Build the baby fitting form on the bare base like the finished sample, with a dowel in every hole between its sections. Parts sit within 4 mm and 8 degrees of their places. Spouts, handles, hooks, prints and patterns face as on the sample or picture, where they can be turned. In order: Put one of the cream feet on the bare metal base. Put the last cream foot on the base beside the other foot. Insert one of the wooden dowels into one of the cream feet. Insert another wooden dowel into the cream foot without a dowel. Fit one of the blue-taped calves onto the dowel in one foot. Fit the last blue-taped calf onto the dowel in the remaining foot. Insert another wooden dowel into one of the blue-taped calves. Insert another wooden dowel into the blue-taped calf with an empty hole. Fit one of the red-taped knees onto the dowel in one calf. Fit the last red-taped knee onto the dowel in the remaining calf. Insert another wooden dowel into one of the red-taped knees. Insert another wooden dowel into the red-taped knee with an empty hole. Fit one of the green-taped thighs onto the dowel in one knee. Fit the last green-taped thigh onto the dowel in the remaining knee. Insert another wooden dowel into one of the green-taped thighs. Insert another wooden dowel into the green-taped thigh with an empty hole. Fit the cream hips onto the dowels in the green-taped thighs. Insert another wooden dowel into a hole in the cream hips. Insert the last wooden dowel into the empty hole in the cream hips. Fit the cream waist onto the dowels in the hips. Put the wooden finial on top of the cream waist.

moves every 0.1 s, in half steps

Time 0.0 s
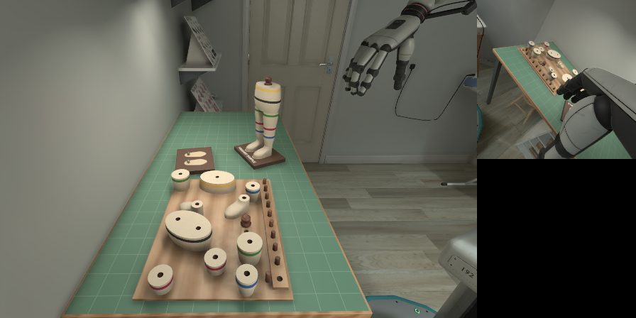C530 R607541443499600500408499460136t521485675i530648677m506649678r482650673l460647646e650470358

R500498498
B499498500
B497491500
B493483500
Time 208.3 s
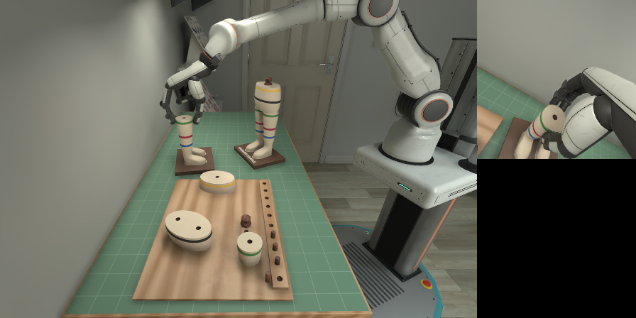C530 R454572455496600497400496505056t522529676i534606678m509605678r485561579l469559572e591488451

R502478500t500492500i499508500m500509500r501499505l500498504
R504468496t500493500m500506500r501496507l500497508
R509464489r500498509l500500505
R517470471l501500503
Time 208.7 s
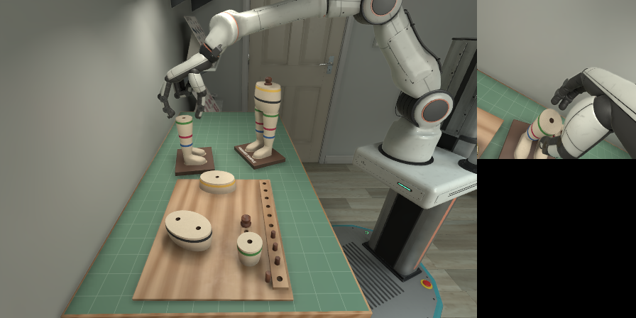C530 R455565454496600497400496505071t521521676i534613678m509613678r487557589l468557579e593487450

R529488446r499501505l501500502
R541508423r499500503l501500502
R546522414r500500503l500500502
R548526408l500500502
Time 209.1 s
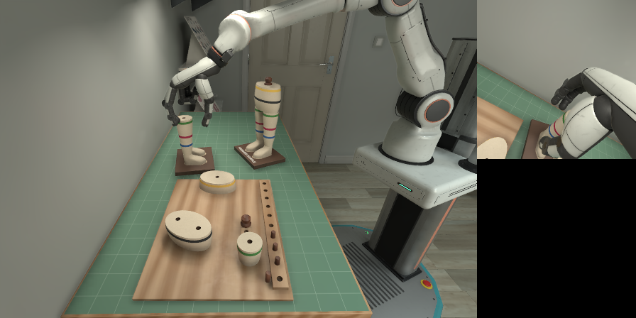C530 R463568437495600498400496505071t522521676i534613678m509613678r486557593l469557582e599482445

R548528408r500500501l500500502
R548528410
R548530408l501499501
R548530410l501499501
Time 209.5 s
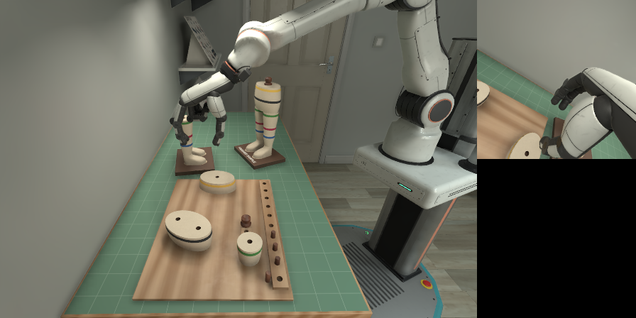C530 R473575416495600498400496505071t522521676i534613678m509613678r486557594l469556584e606478439

R548530408
R548530410500498498500
R548530412
R548530412500500500500
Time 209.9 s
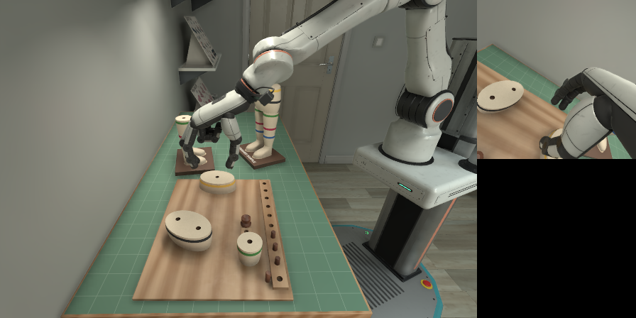C530 R483582396496600499400496504071t522521676i534613678m509613678r486557594l470556584e609477433

R548528410500500500500
R548530408
R546530410
R548530410500500498500
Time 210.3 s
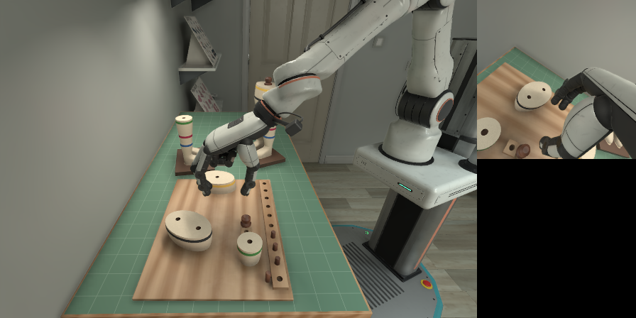C530 R493589376496600500400496505071t522521676i534613678m509613678r486557594l470556584e610478425

R548526410
R546524414500498500500
R546522418
R539518427
